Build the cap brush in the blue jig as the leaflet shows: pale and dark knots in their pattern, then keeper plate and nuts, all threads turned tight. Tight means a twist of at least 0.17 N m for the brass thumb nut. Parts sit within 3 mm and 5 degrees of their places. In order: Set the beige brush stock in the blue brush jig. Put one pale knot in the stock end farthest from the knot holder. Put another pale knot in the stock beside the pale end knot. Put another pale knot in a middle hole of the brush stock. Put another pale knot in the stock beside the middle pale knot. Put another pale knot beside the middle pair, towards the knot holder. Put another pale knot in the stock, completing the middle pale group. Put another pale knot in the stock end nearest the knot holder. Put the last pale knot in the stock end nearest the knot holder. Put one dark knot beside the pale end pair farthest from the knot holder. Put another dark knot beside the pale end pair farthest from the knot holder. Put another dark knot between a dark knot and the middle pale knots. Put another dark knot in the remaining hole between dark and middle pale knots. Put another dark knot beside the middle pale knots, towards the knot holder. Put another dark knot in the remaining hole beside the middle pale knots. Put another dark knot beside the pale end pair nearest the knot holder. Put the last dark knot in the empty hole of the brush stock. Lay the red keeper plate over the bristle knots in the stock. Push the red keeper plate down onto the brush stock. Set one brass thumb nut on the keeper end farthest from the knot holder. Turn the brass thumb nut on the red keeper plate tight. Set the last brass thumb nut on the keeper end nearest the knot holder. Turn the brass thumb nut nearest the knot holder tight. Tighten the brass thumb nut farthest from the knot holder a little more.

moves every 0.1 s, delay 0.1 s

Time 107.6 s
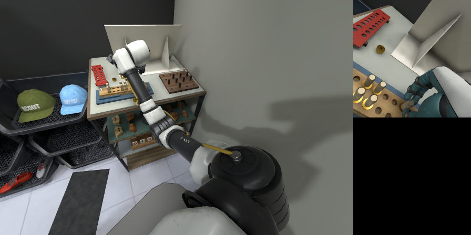C549 R456595398497600506461493592014t515532624i524561625m506561625r490542557l478541553e499600321 E454545

R500492498r500498506l501497503
R500480499r500500504l501498503
R507471504500501500500r500500504l501499503
R520473514500504500500l500500502
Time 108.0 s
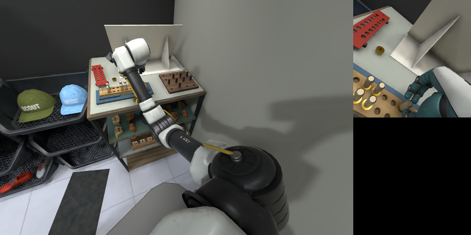C549 R456591398497600506461493592016t515532624i524562625m506562625r490541563l479539556e498596323 E454545

R534481524500507500500r500500502l500500502
R542491530500509500500r500500502l500500502
R545498532500510500500
R545500532500510500500
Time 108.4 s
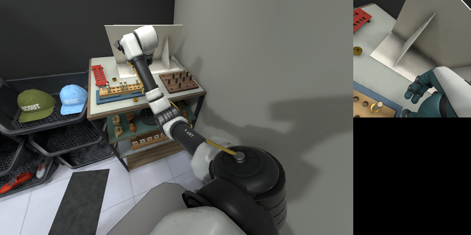C549 R469586408498600506470494595016t515532624i524562625m506562625r490540566l479539559e507592331 E454545

R544500532500509500500
R544499532500509500500
R545499532501510500500
R544500531501510499500
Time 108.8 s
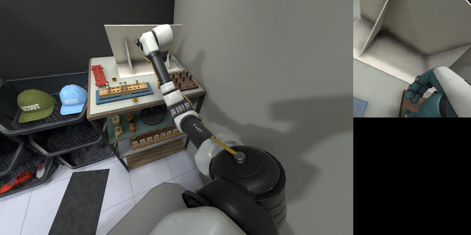C549 R487586422498600505483494598016t515532624i524562625m506562625r490540566l479539559e518587337 E454545

R544500532500510499500
R543500532500509500500
R544499532500510500500
R545500532501510500500
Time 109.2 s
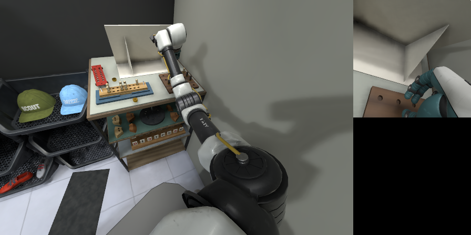C549 R504587435499600505496495600016t515532624i524562625m506562625r490540566l479539559e524579341 E454545

R543501530501509499500
R538505527501508499500
R530510521501507499500
R518515512
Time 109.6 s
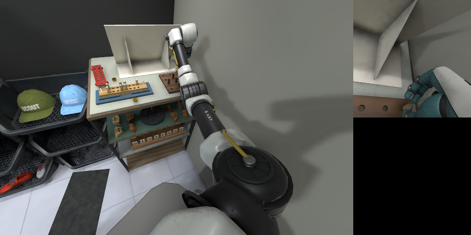C549 R521589447500600505508495600016t515532624i524562625m506563625r490540566l479539559e525567345 E454545

R507516504501502500500
R501509499
hold
R500498497
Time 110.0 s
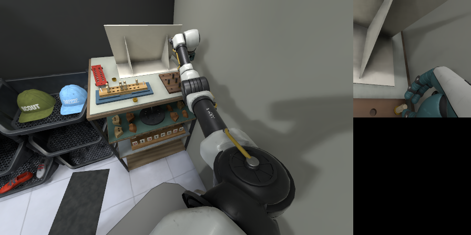C550 R524595450500600505511495599016t515532624i524562625m506563625r490540566l479539559e525568345 E454545

hold
hold
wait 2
R500497496
hold
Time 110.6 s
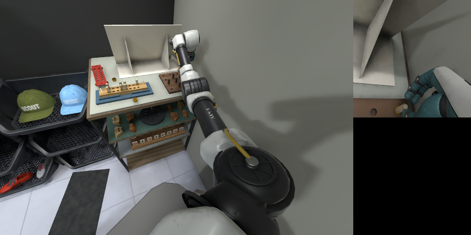C549 R524595450500600506511494599016t515532624i524562625m506563625r490540566l479539559e525568345 E454545

hold
hold
R500508497t500505500i500495500m500495500
R500516496
